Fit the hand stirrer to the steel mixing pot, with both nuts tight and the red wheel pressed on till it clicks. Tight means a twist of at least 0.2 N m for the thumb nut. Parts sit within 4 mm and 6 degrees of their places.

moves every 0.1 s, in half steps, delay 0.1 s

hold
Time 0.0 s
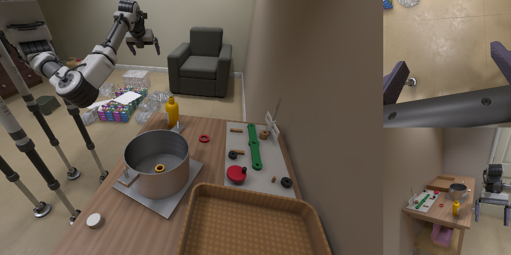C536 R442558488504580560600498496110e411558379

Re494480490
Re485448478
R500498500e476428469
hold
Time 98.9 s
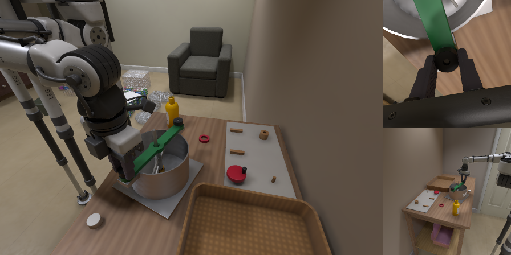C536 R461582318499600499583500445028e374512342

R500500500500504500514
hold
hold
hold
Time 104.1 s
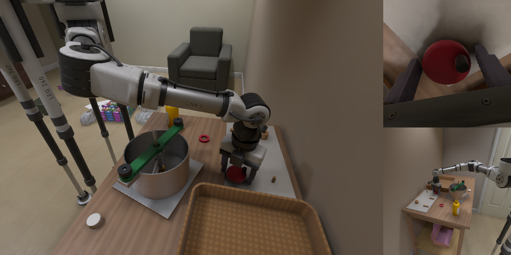C536 R533612341500600500583500444072e444531342

hold
R500500500500500500460
R500500500500500500490
R500500500500500500490
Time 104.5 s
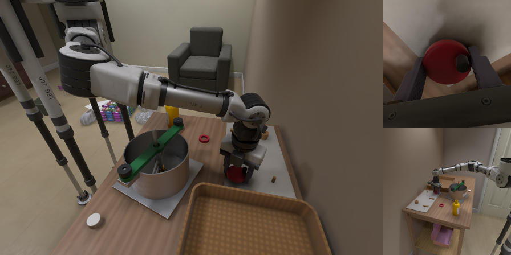C536 R533612341500600500583500444056e444531342

R500500500500500500490
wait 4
R500486500
R497470501
R491456500
R482448499
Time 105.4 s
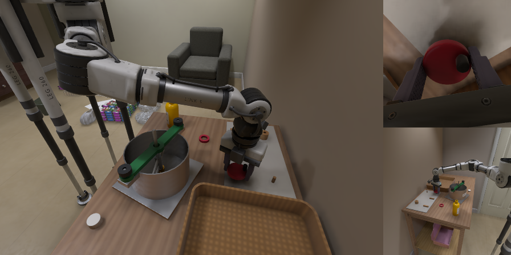C536 R532606341500600500583500444056e443529341

R469440499e466456488
R455434498
R442430498
R435430498
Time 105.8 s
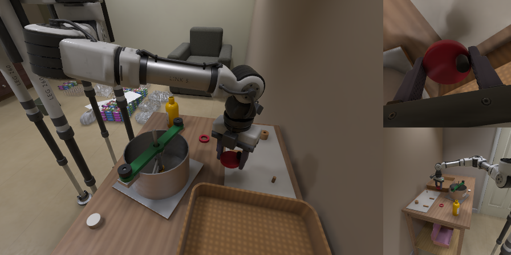C536 R523592340500600500583500444056e432520338

R430430498
R428432499e430452494
R428432499
R429430497
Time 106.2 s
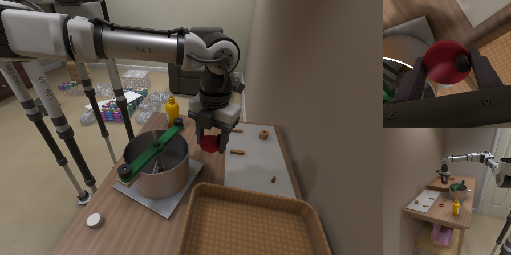C536 R507577340500600500583500444056e416510336

R429434497
R426442498e426462510
R421454498
R419468499
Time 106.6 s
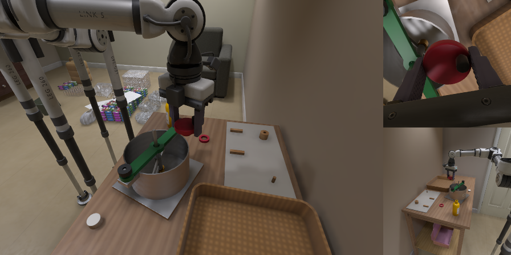C536 R491564339500600500583500444056e400502338

R420486500500500500500
R428500499
R444508499
R460508498e462498511
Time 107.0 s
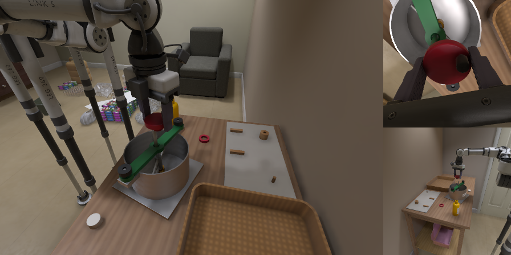C536 R476563339500600500583500444056e384502341

R476506498
R487502499
R496502500
hold
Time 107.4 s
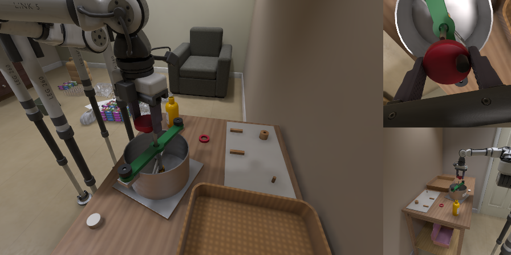C536 R472564339500600500583500444056e381502342

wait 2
R502500501
R503500506
R504502509
R504502509
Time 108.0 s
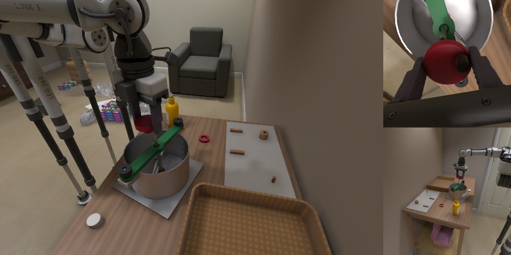C536 R472564340500600500583500444056e381502342

R505502507499500502500
R507502508
R506502510
R504502509
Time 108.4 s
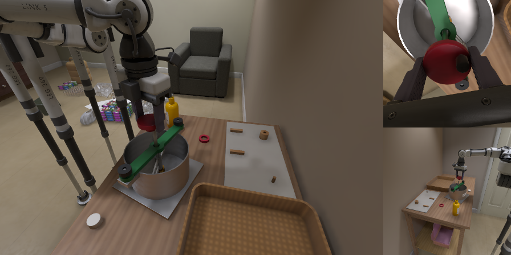C536 R474565342499600500583500444056e383502341

R504502509
R505504507
R503506504
R501508503
